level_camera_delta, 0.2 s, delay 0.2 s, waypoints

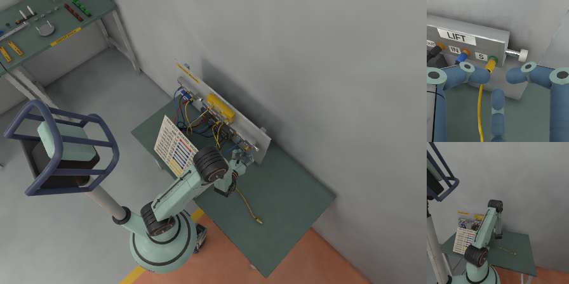R 145 1289 533, 48 32 82, 70 42 -58, 23, tips 0 -19 133, 17 9 133, -17 10 133. Base. Camera 2278, -2 90 43, 100 2 0

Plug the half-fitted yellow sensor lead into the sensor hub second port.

R511504473496514504501t500500500i500500500m500500500 B500500500
